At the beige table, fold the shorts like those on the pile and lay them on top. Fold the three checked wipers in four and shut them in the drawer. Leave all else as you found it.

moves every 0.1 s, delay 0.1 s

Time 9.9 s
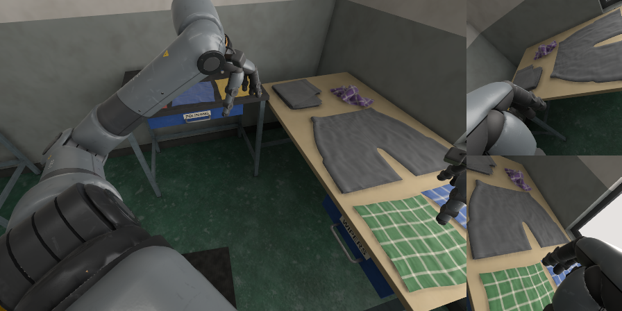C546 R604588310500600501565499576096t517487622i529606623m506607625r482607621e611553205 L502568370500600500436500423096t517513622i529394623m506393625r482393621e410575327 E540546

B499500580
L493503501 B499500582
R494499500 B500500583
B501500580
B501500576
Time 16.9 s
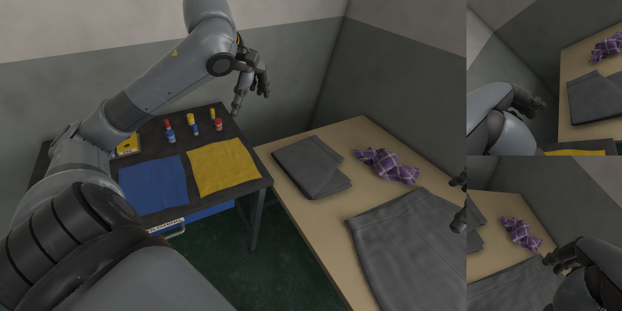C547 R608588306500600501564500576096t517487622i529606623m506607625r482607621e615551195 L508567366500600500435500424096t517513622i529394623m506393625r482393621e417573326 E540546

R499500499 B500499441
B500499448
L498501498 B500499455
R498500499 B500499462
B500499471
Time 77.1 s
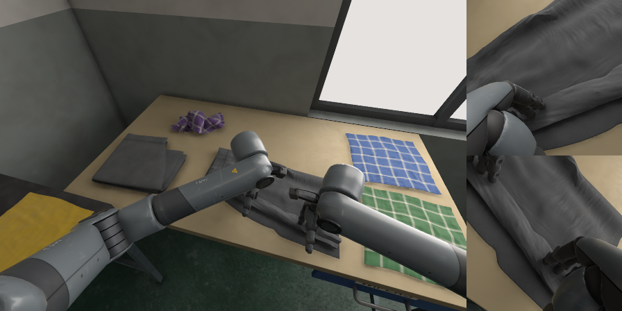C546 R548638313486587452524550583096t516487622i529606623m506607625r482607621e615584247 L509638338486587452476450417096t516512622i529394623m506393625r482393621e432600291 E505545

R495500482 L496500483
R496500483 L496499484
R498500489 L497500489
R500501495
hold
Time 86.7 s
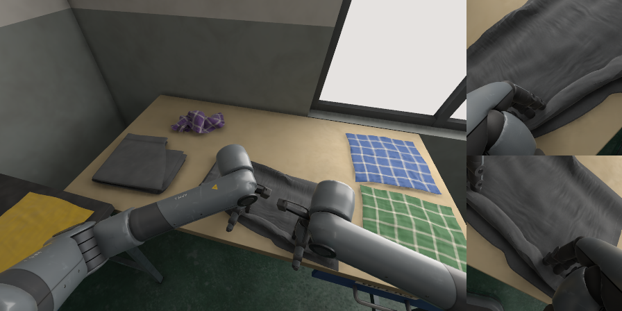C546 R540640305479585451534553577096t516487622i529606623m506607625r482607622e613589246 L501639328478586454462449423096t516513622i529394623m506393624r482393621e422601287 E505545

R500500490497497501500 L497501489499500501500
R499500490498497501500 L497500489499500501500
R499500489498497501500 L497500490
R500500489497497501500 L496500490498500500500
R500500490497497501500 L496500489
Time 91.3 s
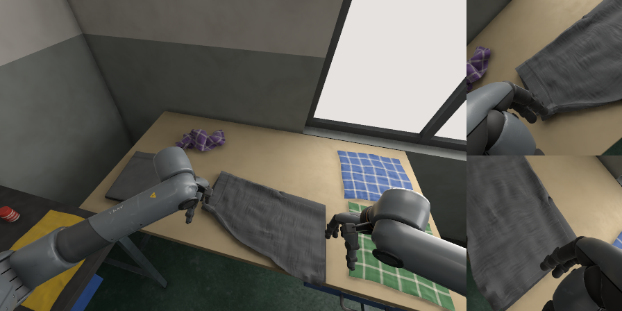C546 R571638306499592462495538592082t517499625i528596626m506599625r483596621e625561227 L469638336487594469468466411083t517502624i528404625m506402625r483404621e396597270 E505545

R532500510510492500500t500501499i500498499m500495500 L474500519507497497500t500498500m500502500r500502500
R533500510509493500500t500503500i500497500m500495500r500496500 L473500518507497498500t500496500i500503500r500504500
R533500510509493500500i500496500m500496500 L473500518507497498500t500488501i499508501m500504500
R530500509509493499500t500503500i500496500 L475499517506497498500t500498500i500503500m500504500
R520500504506496499500i500498500m500499500 L484500510504498499500t500493500i500504500
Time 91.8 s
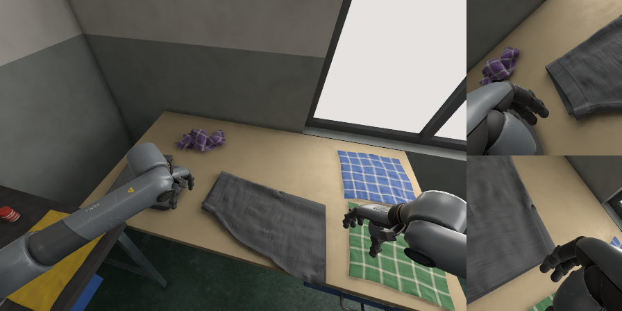C546 R587639314503597478480522595075t517501624i528592625m506591625r483591621e626548223 L455637348493598480472479406071t517495624i528410625m506406624r483409621e390594263 E505545

Rt500510500i500495500m500497499 Lt500504499i500498499
R503499497t500499500i500499500m500500499 Lm500501500
R502499497500500500500t500504500i500496500m500498500 Li500498500
Rt500497500i500502500m500501501
hold
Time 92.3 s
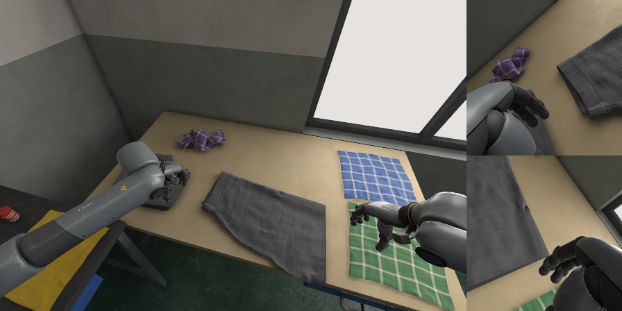C546 R592639316505598483476518595067t517505624i527588625m506589624r484590621e626546222 L451637351495599484473483405069t517496623i528410624m506410624r484410621e388593262 E505545

R500500498501500500500i500502500 L502500497500499500500i500501500
R492500509501496501500 L512501493501495500500
R483501520502492501500m500499500r500499500 L522501489502490500500t500499500m500501500r500501500
R478502526502489501500t500501500i500499500 L527502488502487501500
R478503527502489501500t500499500 L528503488502487501500
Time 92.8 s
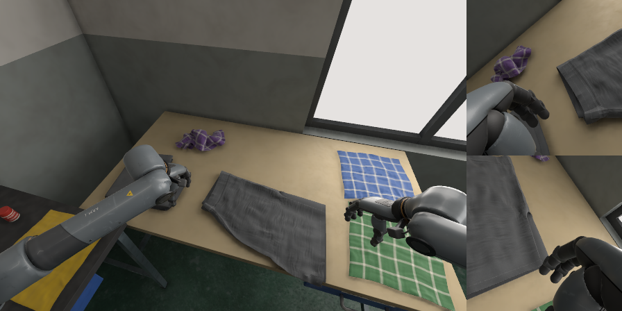C546 R588639321505599484470516594069t517504624i527589625m506590625r484590621e626554225 L456637349496599485480484403069t517496623i527411625m506410624r484410621e391596262 E505545

R478502526502489502500t500501500 L528504488502487501500
R478503524502489502500t500505500i500497500m500498499r500499500 L526504487502487501500i500501500m500501500r500501500
R479503523502489501500t500499500i500501500m500500499 L525505487502487501500
R480504522502489501500t500502500i500498500m500498500 L525506488503487500500t500499500i500501500
R481505522503490502500t500499500i500501500m500500501 L525506489503487500500e526511513
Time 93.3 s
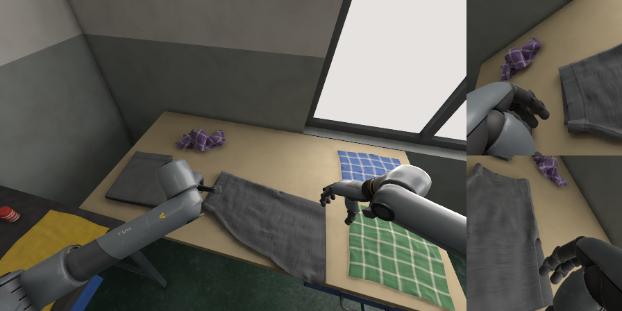C546 R576640335505599488451513586065t517506624i527587625m506588624r484589621e623570237 L470639343498599487505488401068t517496623i527411625m506411624r484411621e402605264 E505545

R482506521503490502500i500499500r500499500 L524506489502487501500i500501500m500501500r500501500
R482506520502489502500i500499500m500499500 L523507490502487501500
R483507519502489502500t500504500i500496500m500497500 L522508489502487501500t500499500
R483507518502489501500t500498500i500501500m500500499 L522508490502488501500
R483507517502490501500t500502500i500498500m500499500r500499500 L522508490502488500500i500501500m500501500
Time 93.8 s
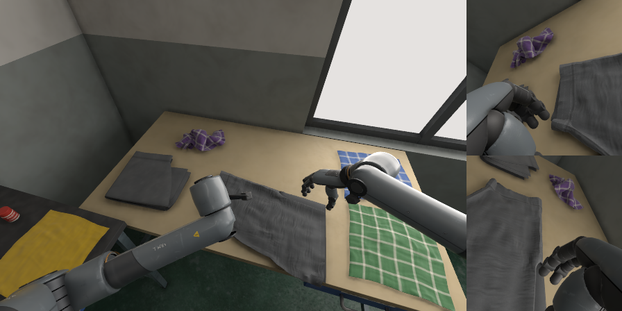C546 R566643348504600492434509574064t517506624i527586625m506587625r484588621e617579250 L483642338499600491530492405066t517495623i527412625m506412624r484412621e415611267 E505545

R483507516502490502500t500499499i500501500m500501500 L521508491503487500500
R484508515503489502500t500499499 L519509491503487501500t500498500r500501500
R485508514503489502500t500500499i500499500m500499500 L519509491502487501500t500499500
R485508512502489501500t500501500i500500499m500499500r500499500 L519509491502487501500t500498500i500501500r500501500
R486508511502489501500i500501500 L518509492502487501500t499500500m500501500e528501507
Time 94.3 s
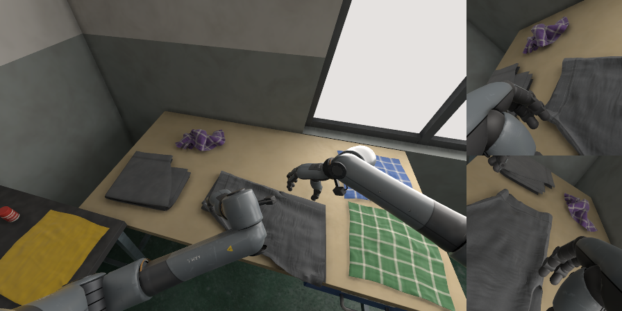C546 R557648357502600496420504559064t517506623i527586625m506587625r484587621e609584261 L494647334500600496552496414064t517493623i527413625m506413624r484413621e429616267 E505545

R486509511502489502500i500501500 L517510493502488500500t499499500r500501500
R487509510502490502500 L516510493502488500500
R487508508502490501500 L515510493502487501500
R488509507501492500500 L515510494502489501500
R488510506501494500500 L515511494501492500500
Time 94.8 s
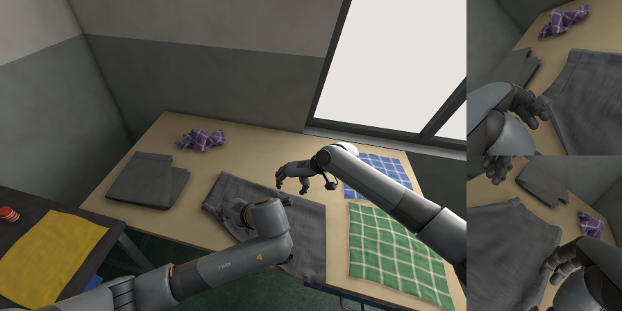C546 R548653364500600500409500541062t517507624i527586625m506586625r484587621e599587272 L504652330499600499572500431062t516493623i527414625m506414624r484414621e445618266 E505545

R488511506501496500500 L514513494500493500500
R489513505500496500500 L513514495500493500500
R489514505500495500500 L512515495500494500500
R490514504500495500500 L512515495500494499500e516493510
R490515504500496500500 L512516495500493499500e514491515
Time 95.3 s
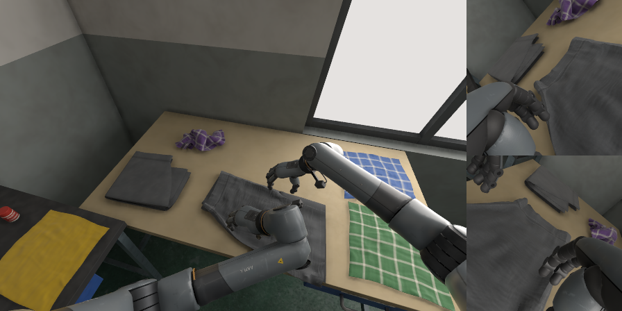C546 R543659368500600500406500533062t517507624i527586625m506586625r484587621e592589277 L510659328499600500580501440062t516493623i527414625m506414624r484414621e453617265 E505545

R490516503500496500500 L511517496500493500500e514490516
R491517502501496500500 L510519496500493500500e515490515
R492517502501495500500 L510519496500493500500e516489514
R492517500500495500500 L509518496500494500500e516489513
R492514498500496500500 L508517497500494500500e516489512
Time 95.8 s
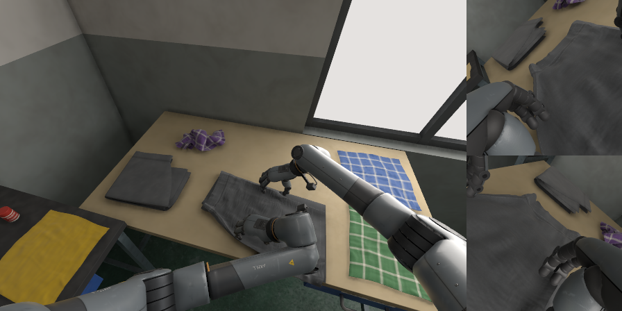C546 R538668371500600500403500525062t517507624i527586625m506586625r484587621e581590284 L517668326499600499587500451062t516492623i527414625m506414624r484414621e459614269 E505545

R496508495 L504511498500496500500e512491509
hold
R501498495501500500500
hold
R500497495
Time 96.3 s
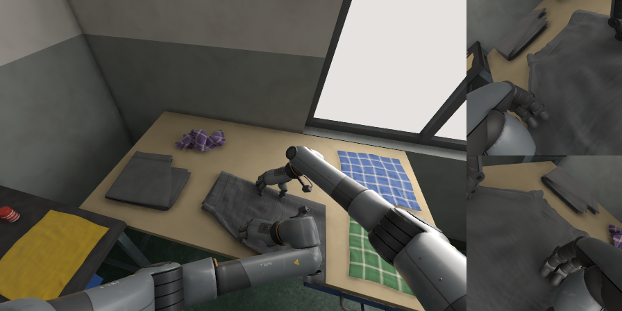C546 R536673372500600500402500521062t517507624i527586625m506586625r484587621e574590286 L519673326499600499590500456062t516492623i527414625m506414624r484414621e462612271 E505545

L499501499
hold
hold
R500501493 L500504499
R499504491 L500507500e505493509
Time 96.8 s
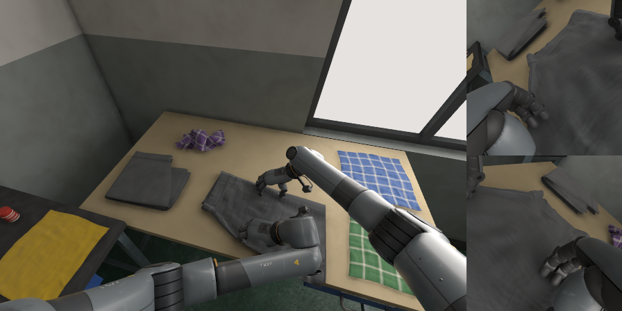C546 R536673372500600500402500521062t517507624i527586625m506586625r484587621e575590286 L519673326499600499590500456062t516492623i527414625m506414624r484414621e462612271 E505545

R499503492 L500506500
hold
R500498495
L499500499
Rr500499500 L499500499
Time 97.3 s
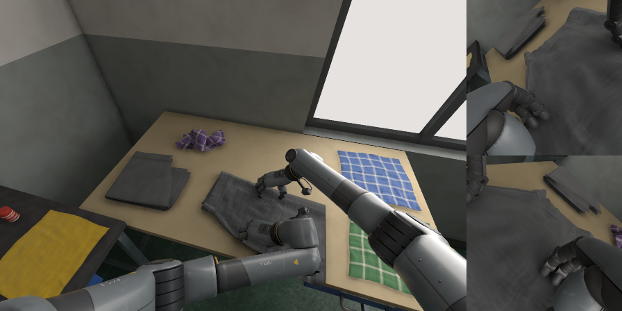C546 R535675371500600500402500521062t517507624i527586625m506586625r484587621e575591285 L519675326499600499590500456062t516492623i527414625m506414624r484414621e462611272 E505545

R500498496
R500499496 L500502499
R500500495 L500503499e504494508
Le503493509
Rr500501500 L499501499t501500500
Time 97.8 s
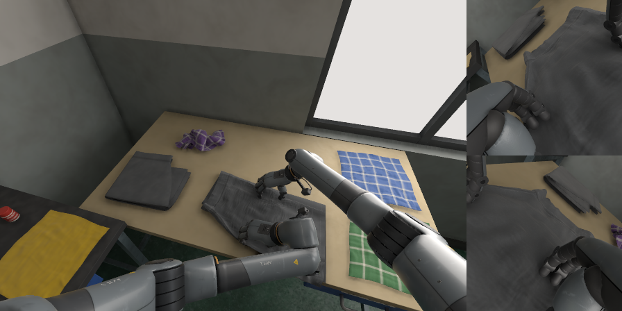C546 R535675371500600500402500521062t517507624i527586625m506586625r484586621e574591286 L519675327499600499590500456062t516492623i527414625m506414624r484414621e462611274 E505545

Rm500501500
hold
Ri500499500 Li500501500
L499503499
L499504499e504494507
Le504494508
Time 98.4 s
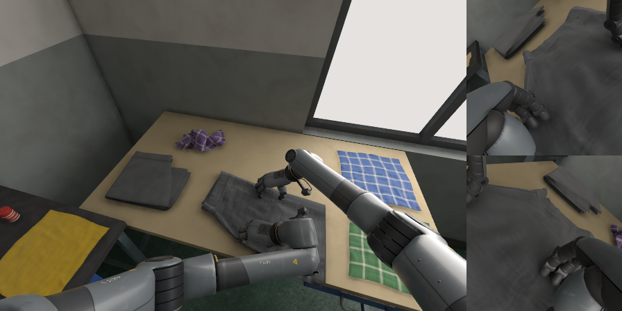C546 R535675371500600500402500521062t517507624i527586625m506586624r484586621e574591286 L519676327499600499590501456062t517493623i527414625m506414624r484414621e462611274 E505545

Rr500500501 Lt500500501
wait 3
Rt500502500i500498500m500499500r500499499 Li500502501m500501501r500502500
Rt500505500i500497500r501494499 Lt501493499i500505500m500502500r501506500
Rt501510500i500494500m500497500 Lt501485499i499510500m500505500e504494507
Rt501514499i499492500m500496500r500495500 Lt501478497i499513499m500507499
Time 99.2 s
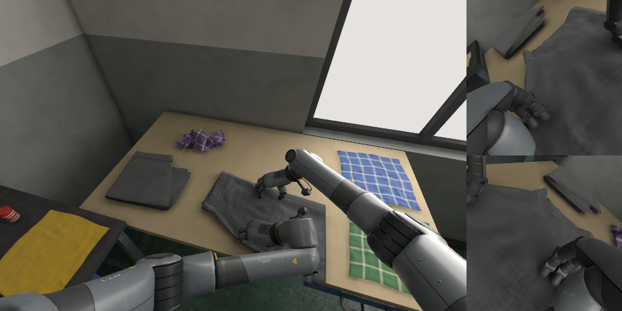C546 R535675371500600500402500521060t517509624i527584625m506585624r484584621e574591286 L519675327499600499590500456060t517492624i527415625m506415625r484416621e462610275 E505545

Rt501510499m500496500r500496500 Li499512499m500508499r501506500
Rt500505500m500496500r501494500 L499503498500500500500t501492499i499509499m500508500r501509500
Ri500497500m500497500 L500503498t500499500i500505499m500505500
Rt500498500i500499500r500499500 Lt500506501i500499500m500500501r500501500e505494507
Rt499494500i500503500m500501500r500504500 Lt499512502i501493501m500495501r499494500
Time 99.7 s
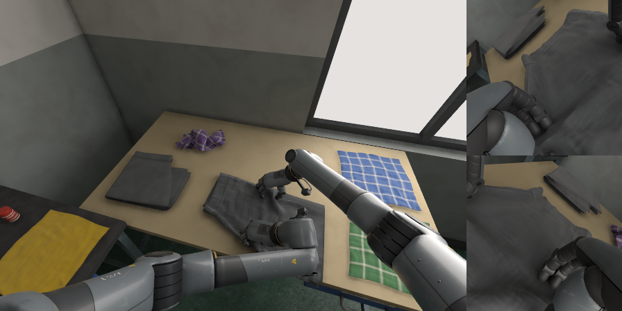C546 R535675371500600500402500521043t517520623i526577625m506580624r485576621e574591286 L519676327499600500590501456029t518473622i526428624m506425624r485427621e461610276 E505545

Rt499493500i500504500r499506500 Lt499514502i501491501m500494501r499492500
Rt500494500i500504500 Lt500512501i501492501m500494501
Rt500495500r500502500 Lt500510500i501494500m500495500r500497500
Ri500502500m500501501 Lt500508500i500495500
Ri500502500 Lm500497500r500499500
